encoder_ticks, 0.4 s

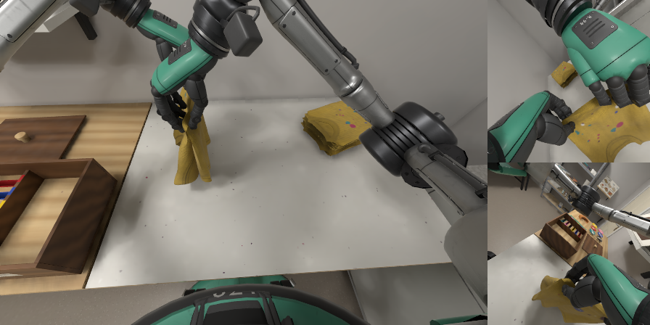R joints 72 18 -50 105 85 -90 -17, 389 74 1070, 0 0 -100, -8 100 0, 2, tips 16 42 122, 19 60 125, 4 58 125, -13 54 122, -28 56 109. L joints 84 37 -59 85 102 -84 -38, 521 87 1069, -1 0 -100, -9 100 0, 2, tips 16 -43 122, 21 -61 125, 4 -60 125, -13 -55 122, -27 -57 109. Torso joints 261. Base. Head -5 48. Camera 123 -2 1305, 59 -6 -81, -9 -100 1
2870,2249,1478,3244,3017,1026,1854,2,16,42,122,19,60,125,4,58,125,-13,54,122,-28,56,109,3007,2468,1376,3019,3205,1090,1617,2,16,-43,122,21,-61,125,4,-60,125,-13,-55,122,-27,-57,109,261,0,0,2048,1992,2593

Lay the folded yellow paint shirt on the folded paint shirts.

2869,2250,1479,3245,3018,1026,1854,0,19,70,107,20,40,117,4,50,121,-12,54,122,-28,56,109,3008,2466,1375,3018,3204,1089,1618,0,19,-70,108,20,-43,118,4,-50,121,-13,-55,122,-27,-57,109,261,0,-98,2046,1992,2593
